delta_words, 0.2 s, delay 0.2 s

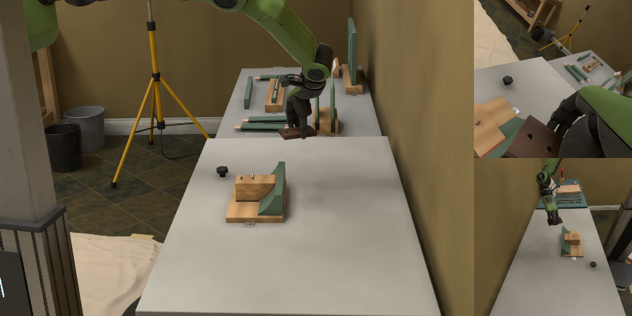R 126 565 1598, -1 100 1, -23 -1 97, 52, tips 15 12 124, 24 79 125, 7 79 125, -10 42 57. Base. Camera 771, -2 37 93, 100 5 0

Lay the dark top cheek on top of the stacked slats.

R right 1 down 2 away 11 tipaway 0 close 15t500509500i499496499m500496499r500499500 B490500493
